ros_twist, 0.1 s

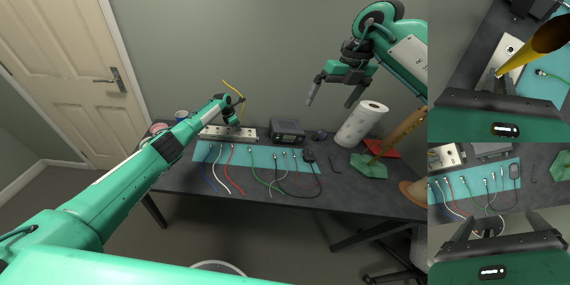R 621 -308 349, 0 0 -100, 0 -100 0, 110. L 822 -48 61, 15 -48 -86, -95 -31 1, 17. Camera 138 9 597, 71 9 -70, 12 -99 0

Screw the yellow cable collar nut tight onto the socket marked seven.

right_twist: {linear: {x: 0.000, y: 0.000, z: 0.000}, angular: {x: 0.00, y: 0.00, z: 0.00}}
right_gripper: {position: 0.110}
left_twist: {linear: {x: 0.000, y: -0.004, z: 0.000}, angular: {x: 0.00, y: 0.00, z: 0.00}}
left_gripper: {position: 0.014}
